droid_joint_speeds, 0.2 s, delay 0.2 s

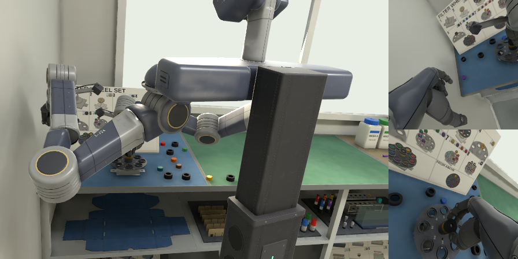R joints -37 64 -46 46 3 -106 98, 498 158 86, 0 0 -100, 79 -61 0, 21, tips 6 29 123, 26 65 125, 5 65 125, -10 43 56, -22 42 51. L joints 103 71 -66 115 77 -83 5, 372 420 217, 0 0 -100, -100 0 0, 54, tips 15 1 124, 15 -94 125, 6 -43 75, -10 -40 66, -21 -39 59. Torso joints 612. Base. Camera -666 556 613, 82 -48 -32, -47 -88 11

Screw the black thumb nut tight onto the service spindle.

[0.00, 0.00, 0.00, 0.02, 0.00, -0.02, 0.00, 0.61, 0.017, -0.042, 0.005, -0.005, 0.033, 0.000, 0.004, 0.037, 0.001, 0.001, -0.008, 0.009, 0.001, -0.006, 0.007, 0.00, 0.00, 0.00, 0.00, 0.00, 0.00, 0.01, 0.43, 0.000, 0.000, 0.000, 0.000, 0.000, 0.000, 0.000, 0.000, 0.000, 0.000, 0.000, 0.000, 0.000, 0.000, 0.000, 0.000, 0.000, 0.000, 0.00]
